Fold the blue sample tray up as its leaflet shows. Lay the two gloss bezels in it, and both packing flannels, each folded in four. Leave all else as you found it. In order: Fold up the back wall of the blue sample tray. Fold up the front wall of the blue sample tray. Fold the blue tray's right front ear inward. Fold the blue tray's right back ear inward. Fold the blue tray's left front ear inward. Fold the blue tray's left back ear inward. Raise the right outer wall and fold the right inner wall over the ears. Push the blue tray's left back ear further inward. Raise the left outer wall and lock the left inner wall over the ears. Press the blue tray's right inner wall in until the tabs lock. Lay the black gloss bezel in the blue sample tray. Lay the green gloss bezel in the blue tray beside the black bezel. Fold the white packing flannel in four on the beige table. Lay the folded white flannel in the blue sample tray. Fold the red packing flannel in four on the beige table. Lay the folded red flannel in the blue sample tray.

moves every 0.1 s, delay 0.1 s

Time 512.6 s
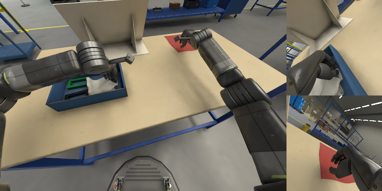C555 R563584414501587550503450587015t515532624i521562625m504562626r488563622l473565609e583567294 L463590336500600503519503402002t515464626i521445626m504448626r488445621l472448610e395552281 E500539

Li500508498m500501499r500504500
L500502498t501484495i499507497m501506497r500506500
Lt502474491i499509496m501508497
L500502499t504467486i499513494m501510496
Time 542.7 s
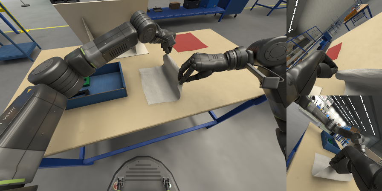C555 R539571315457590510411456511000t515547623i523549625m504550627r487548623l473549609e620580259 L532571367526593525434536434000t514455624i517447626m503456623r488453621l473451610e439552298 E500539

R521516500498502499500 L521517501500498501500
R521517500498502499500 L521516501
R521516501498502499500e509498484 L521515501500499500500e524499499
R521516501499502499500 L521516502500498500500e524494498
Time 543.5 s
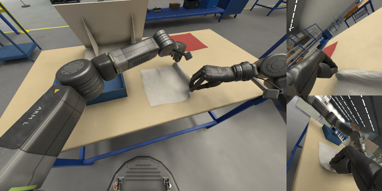C555 R556584317459591509411458517000t515547623i524549625m504550627r487548623l473549609e627580247 L549585369523594526436534431000t514455624i517447626m503456623r488453621l473451610e456553298 E500539

R514507500499501499500 L513507501500499500500e521503495
R507502499 L506503500
L502501499
hold
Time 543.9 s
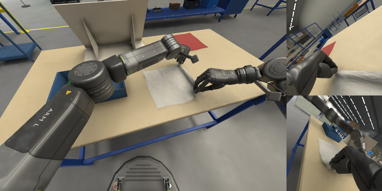C555 R562588317460591509411459519000t514547623i524549625m504550627r487548623l473549609e628580244 L555589370522594525437534430000t514455624i517447626m503456623r488453621l473451610e463553296 E500539

R499499499
hold
Rt503520490i496486493m500491494r500500499l499502500 Lt504477489i502517493m501501499r500498501l499498500
R499498499t502505497i497496498m500501497r500508500l499505500 L499497499t503493496i503506497m501493501r499492501l496490501
R499497499t501487501i500513501m500511498r500514499l499516501 Lt502511500i503491499m499483502r499480502l498485501
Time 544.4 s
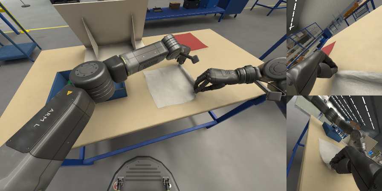C555 R562588317460591509411459519000t514547622i522550626m503550627r487549623l472550609e628580244 L555589370522594525437534430000t514455624i518447626m504455623r488452622l472450610e464553296 E500539

R500496499t502479502i500515500m501511498r500515499l500518500 L499496499t501518501i502491499m500480502r500486500l500485500
R500496499t502477503i499519500m501515499r501511499l501512500 L499496498i501488500m500486501r501492499
Rt500488501i499509499m500509500r501506500l501506499 L499496498m501492501r501495499l501494499
R499497499t500497501i499502500m500504501 L499496498l501496499
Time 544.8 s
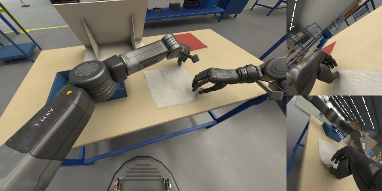C555 R562587317460591508411459519025t515527624i521568626m504566625r487566621l473567610e628579244 L555588370522594526437534430020t515471624i521436625m504435625r488436622l471434610e464553296 E500539

R500497499t500501500i500498500
R500494499500502499500t500501500r500501500l500501500 L498491497500498500500t500501500i500499500m500499500
R500490500499506498500 L496483495499495501500
R500485500498510497500t500499500i500501500m500501500r500501500l500502500 L491475491497491501500t500502500i500498500r500499500l500499500
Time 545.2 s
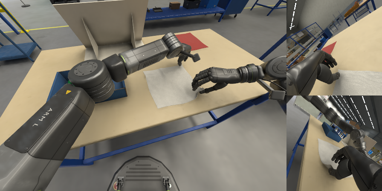C555 R562586317461592509411460521026t515526625i521567626m504567625r488567622l473569609e628579244 L555586369522594526438534429025t515473624i521433625m504433626r488432622l472431609e463552296 E500539

R500481501497512496500 L484473485496489501500i500499500
R501480502496513495500r500501500 L478476481496488501500i500499500m500499500r500499500l500498500
R501480505496514495500t500499500m500501500r500501500 L474481478496487501500t500501500i500499500
R501481507497514495500t500498500i500501500m500501500r500502500l500501500 L473486476495487502500t500502500m500498500r500498500
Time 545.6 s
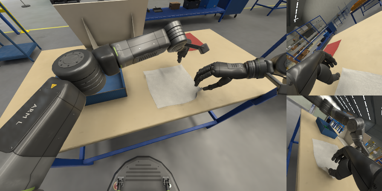C555 R563580318468594510413466536028t515526625i521568626m504568625r488569622l473571609e630574243 L549577364517596524448529420027t515474624i521432625m504432626r488431622l472429609e458546297 E500539

R501483510497514496500m500501500 L472488474495487502500i500499500r500499500e479484501
R501486513497514496500i500502500m500502500l500502500 L472491474495487502500i500498500r500498500l500499500e480485500
R500490515497514495500r500501500 L472494473495487502500t500501500e482488500
R499494517497514495500t500499500r500501500 L471497473495487502500t500502500m500499500l500498500e484492500
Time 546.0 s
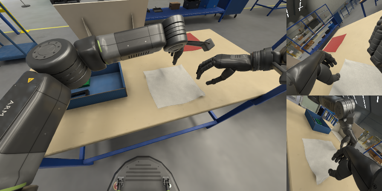C555 R564574323475596512420473554031t515524625i521570626m504570625r488570622l473572609e630570246 L539573354511597521463524410031t515476624i521430625m504430626r488429622l472428609e449540298 E500539

R498497518497514495500r500501500 L472498473495487502500e484492499
R497500518497514495500t500498500i500501500m500501500r500502500l499501500 L471500473495487502500i500499500m500498500r500499500l500498500e485493499
R496502518497514495500r500501500 L472502473495488502500e487495499
R496504517496514495500i500501500m500501500r500501500l500501500 L472504473495488502500t500501500i500499500e488497499
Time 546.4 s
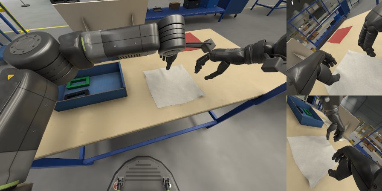C555 R564574330484598511430481569033t515523625i521571626m504571625r488572622l473573609e628569253 L528573344506598517479518404034t515478624i521429626m504429626r488428622l472426609e442536297 E500539

R495505517497514495500l500501500 L472505473495487502500e487495498
R495507516497514495500 L473507473495487502500e489498499
R494507516497514495500 L474509473495487502500e490500499
R494507514497513496500 L477510476495489502500
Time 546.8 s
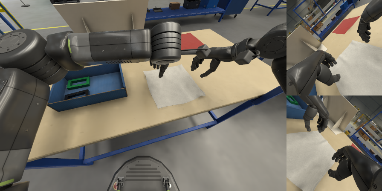C555 R563577337492599508443489581035t515522624i521572626m504572626r488573622l473574609e624569260 L518575334502599512495512401035t515478624i521428626m504428626r488428622l472426609e436535296 E500539

R495505512498510497500 L481509480496491501500
R497504507499507498500 L488507486497494501500
L494503493
hold
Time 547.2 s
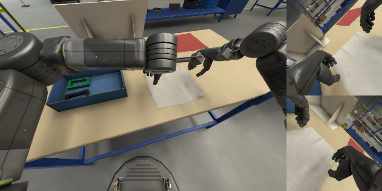C555 R562579341497600506454493588035t515522625i521572626m504572626r488573622l473574609e620570265 L512579327500600508507508400035t515478624i521428626m504428626r488428622l472426609e434536296 E500539

hold
hold
L499499499
R498498499
L498499499
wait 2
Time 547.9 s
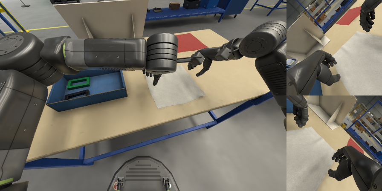C555 R561579341497600506454493588035t515522625i521572626m504572626r488573622l473574609e620570266 L511579327499600507506507400035t515478624i521428626m504428626r488428622l472426609e434536296 E500539

hold
R498508499498499499500 L499508500499500500500
R497516500497499498500 L499517501497501500500
R496523501496498498500 L499524502496501500500
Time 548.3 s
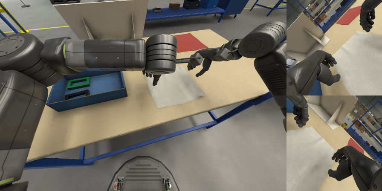C555 R561581341497600505453494588035t515522625i521572626m504572626r488573622l473574609e620570266 L511581327499600506506506400035t515478624i521428626m504428626r488428622l472426609e433537297 E500539

R497522502497498498500 L499522502497501499500
R498518501498499499500 L499517501
R499512499 L499512499
R499505499 L499505499500500500500
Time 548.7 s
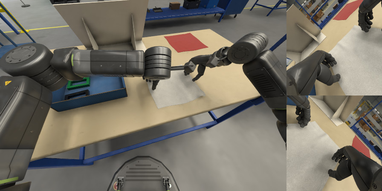C555 R561589342499600501451499587035t515522625i521572626m504572626r488573622l473574609e619573266 L511589328500600502505502400035t515478624i521428626m504428626r488428622l472426609e433542297 E500539

hold
R499499499
R499499499 L500499499
hold
R500499499 L499500499
R499500499 L499501499
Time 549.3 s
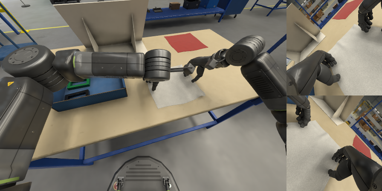C555 R560590342499600501452498587035t515522625i521572626m504572626r488573622l473574609e619574265 L511590328500600502505502400035t515478624i521428626m504428626r488428622l472426609e433543297 E500539

R499502499 L499503499
R499502499 L499503499
R499503499 L499504499
hold
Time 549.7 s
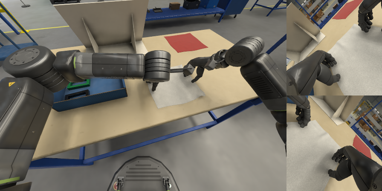C555 R560591342499600502452498587035t515522624i521572626m504572626r488573622l473574609e619574265 L511591328500600503505503400035t515478624i521428626m504428626r488428622l472426609e433544297 E500539

hold
hold
Rt501505500i500494500m500495500r500495500l500495500 Lt500496501i500506500m500506500r500506500l500506500
L499503499
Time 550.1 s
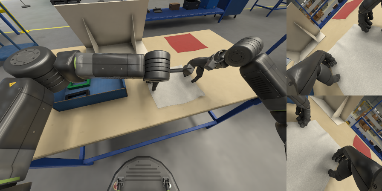C555 R561591342499600501452498588034t515522624i521571626m504572625r488572622l472574609e619574266 L511591328500600502505502400035t515478624i521429626m504428626r488428622l472426609e433544298 E500539

Ri500493500m500494500r500494500l500495500 Lt500495500i500506500m500506500r500506500l501505500
Rt500505500i500493500m500494500r500494500l500495500 Lt501494500i500506500m500506500r500506500l501505500
R499502500i500493500m500494500r500494500l500495500 L498503500t501494500i500506500m500506500r500506500l500505500
Rt500505500i500493500m500494500r500494500l500495500 L498502500t501494500i500506500m500506500r500506500l500505500
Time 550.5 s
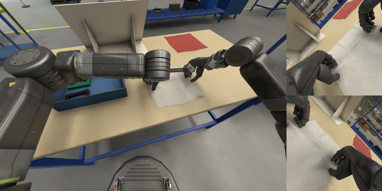C555 R561591342499600501452499588021t515526624i521562626m504564626r488564622l472567609e619574266 L511591328500600502505502400023t514475625i521437626m504437626r488437622l473434609e433544298 E500539

Rt500505500i500493500m500494500r500494500l500495500 Lt501493500i500506500m500506500r500506500l500505500
Rt500505500i500493500m500494500r500494500l500495500 Lt500494500i500506500m500506500r500506500l500505500
R499501499t500505500i500492499m500494500r500494500l500495500 L499502499t500493500i500506500m500506500r500506499l500505500
Rt500505500i500492498m500494500r500494500l500495500 Lt500493499i500507499m500506499r500506499l500505500
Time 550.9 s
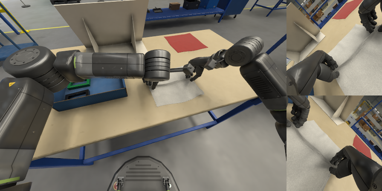C555 R561591342499600501452498587009t515531625i521554626m504556626r488557622l473561609e619574266 L511591328500600502505502400008t515468625i521444626m504444626r488445622l472440609e433544298 E500539

Rt500506500m500494500r500494500l500495500 Lt500493499i500507499m500506499r500506500l500505500
R499502499t501506500m500494500r500494499l500495500 Lt501494500i500506499m500506500l500505500
Rt501503500i500499500m500497500r500495499l500495500 L499503499r500504500l500505500
Rt502514496i499493498m500496498l500494500 Lt501488496i499507497m500504498l500505500
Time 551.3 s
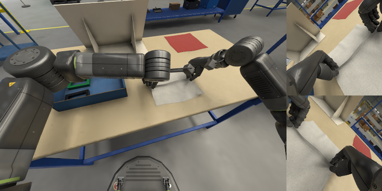C555 R560591342499600502452498587000t514534625i522550625m504550626r487549622l472554609e619574266 L511591328500600502505502400000t515464625i522449626m504450626r488451622l472447609e433544298 E500539

R500502499t503525490i498486494m501493496 Lt503476491i498514494m501507496
Rt504532486i497482492m501491495 L499503499t504467485i497519491m501510494
R499502499i497483492 Li496518492m501510495
hold
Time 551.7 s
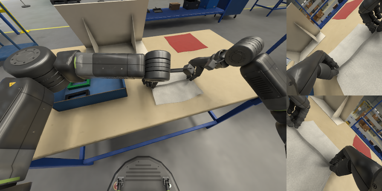C555 R561591342499600502452498587000t515536625i522548625m504549626r488547621l472549609e619574266 L511591328500600502505502400000t515461625i523450626m503451626r488453622l472451609e433544298 E500539

R499502499 L498503499t504470486
Rt504531486i498483492
hold
Li496518492
R499503499
hold
hold
hold
R499502499
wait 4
R499503499
hold
hold
R499494499500500500500 L499494499
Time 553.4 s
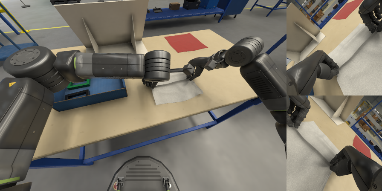C555 R561591342499600502452498587000t515537625i522549625m504549626r488547621l473549609e619574266 L511591328500600503505503400000t515462625i523451625m503452626r488453622l472451609e433544298 E500539

R499484499501500501500 L499485498501500500500
R499473499502500501500 L499473499503500500500
R499466498503500501500m501492496 L498467498
R499464499503500501500 L498465499503500500500
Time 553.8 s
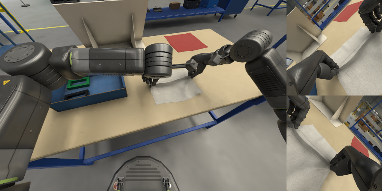C555 R560585341498600503452497587000t515537625i522549625m504548625r488547621l473549609e619572266 L511585328500600505505505400000t515462625i523451625m504452626r488453622l472451609e433542297 E500539

R498465500503500502500 L498466500503500500500
R498466502503500502500 L497466501503500500500e501481497
R496466503503500501500 L496466502503500501500e499480496
R495466504503500501500 L495466504503500501500e499482496
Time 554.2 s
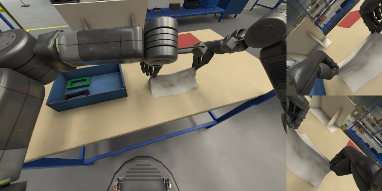C555 R560571342496600507452492587000t515537625i522549625m504547625r488547621l473549609e618568269 L511571328500600508505508400000t515462625i523451625m504452626r488453622l472451609e433535296 E500539

R493466507503500501500 L493467507503500500500e496483495
R491470511502500502500 L491470511503500500500e495488496
R489472516503500502500 L489472515503500500500e493490496
R487478520 L487478520503500500500e492494497
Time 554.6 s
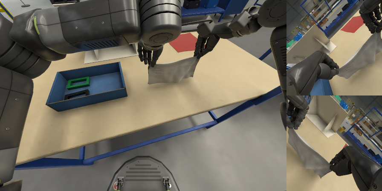C555 R557559346494599510452488587000t515537625i522549625m504547625r488547621l473549609e614563274 L508559332499599512505512401000t515462625i523451625m504452626r488453622l472451609e432528294 E500539

R486483523503500501500 L485483523503500500500e490496497
R485488526503501501500 L485488526504500500500e491499498
R485491528504501501500 L484492528504500500500
R485496528503500501500 L485496528503500500500
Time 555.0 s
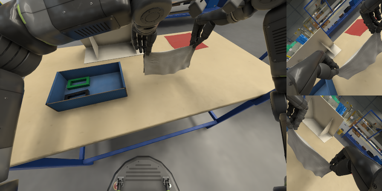C555 R552553355492599514452484587000t515537625i522549625m504547625r488547621l473549609e607559281 L503553341499599516505516401000t515462625i523451625m504452626r488453622l472451609e429526293 E500539

R486498528503500502500 L485498528503500500500
R489500524503500501500 L488499524
R491500518 L491500518502500500500
R495499509502500500500 L495500508
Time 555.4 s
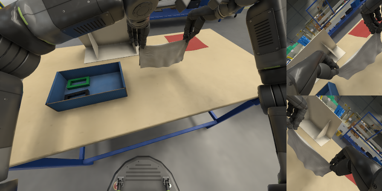C555 R547553366491598517453481586000t515537625i522549625m504547625r488547621l473549609e600558286 L498553351499598519505519402000t515462625i523451625m504452626r488453622l472451609e426527292 E500539

L497499502
L499499499501500500500
hold
R499499499
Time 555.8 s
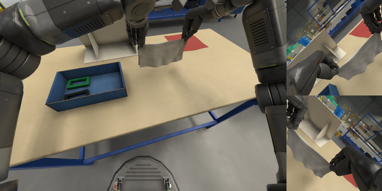C555 R547553367491598518453480586000t515537625i522549625m504547625r488547621l473549609e599557288 L497553353498598520505520402000t515462625i523451625m504452626r488453622l472451609e426528293 E500539

hold
hold
hold
hold
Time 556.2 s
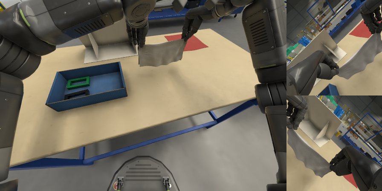C555 R547553367491598518453480586000t515537625i522549625m504547625r488547621l473549609e599557287 L497553353498598520505520402000t515462625i523451625m504452626r488453622l472451609e426528292 E500539

hold
hold
hold
hold
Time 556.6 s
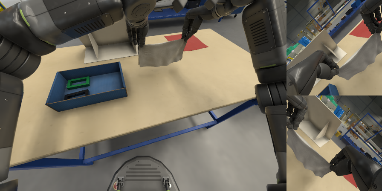C555 R547553367491598518453480586000t515537625i522549625m504547625r488547621l473549609e599558287 L497553353498598520505520402000t515462625i523451625m504452626r488453622l472451609e426528293 E500539

hold
hold
hold
hold
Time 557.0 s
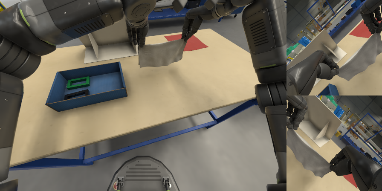C555 R547553367491598518453480586000t515537625i522549625m504547625r488547621l473549609e599558287 L497553353498598520505520402000t515462625i523451625m504452626r488453622l472451609e426528293 E500539

hold
hold
hold
hold
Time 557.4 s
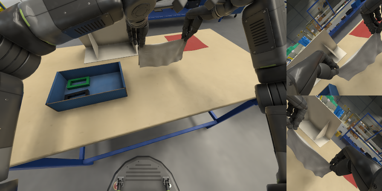C555 R547553367491598518453480586000t515537625i522549625m504547625r488547621l473549609e599558287 L497553353498598520505520402000t515462625i523451625m504452626r488453622l472451609e426528293 E500539

hold
hold
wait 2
R500505495501500501500 L500505495501500500500
R501511492502500502500 L501512492503500500500
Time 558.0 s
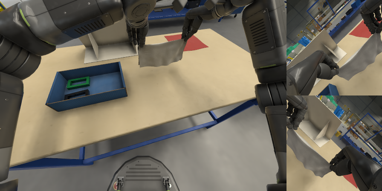C555 R547553367491598518453480586000t515537625i522549625m504547625r488547621l473549609e599558287 L497553353498598520505520402000t515462625i523451625m504452626r488453622l472451609e426528293 E500539

R502518488503500502500 L502518488504500500500
R503519486504500502500 L503520486504500500500e495509501
R503521483504500502500 L503521484505500500500e495509501
R504520482504500502500 L503521483505500500500e496508501
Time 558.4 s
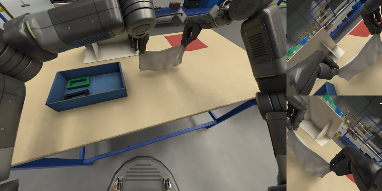C555 R547559364488597521453476585000t515537625i522549625m504547625r488547621l473549609e603564283 L498559350498597524505524403000t515462625i523451625m504452626r488453622l472451609e424531293 E500539

R504520482504500502500 L503520482505500500500
R504519482504500503500 L504519482504500500500
R504519481504500503500e519514476 L504519481504500500500
R504519481504500502500 L504519481504500500500
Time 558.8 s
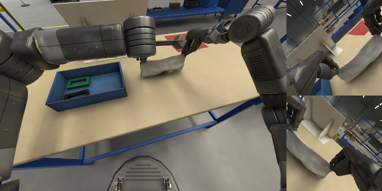C555 R549567358485595527454469584000t515537625i522549625m504547625r488547621l473549609e611571275 L500567344498595531505531405000t515462625i523451625m504452626r488453622l472451609e423534293 E500539

R505518481504500502500 L504518480505500500500
R505518480504500502500 L504518480505500500500
R505517480504500502500 L504517479505500500500
R504517479504499502500 L504517479504500500500
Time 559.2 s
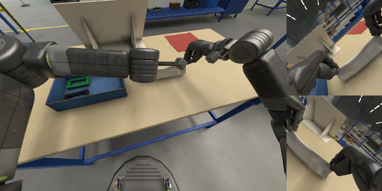C555 R551575351482593532456463582000t515537625i522549625m504547625r488547621l473549609e618576265 L502574337498593537505537407000t515462625i523451625m504452626r488453622l472451609e424538295 E500539

R504516479504499503500 L504516479504500500500e509507503
R505516478504500503500 L505517478504500500500e511507503
R506515477504500502500 L505515477505500500500e513507503
R506514477504500502500 L505514477505500500500e514509503
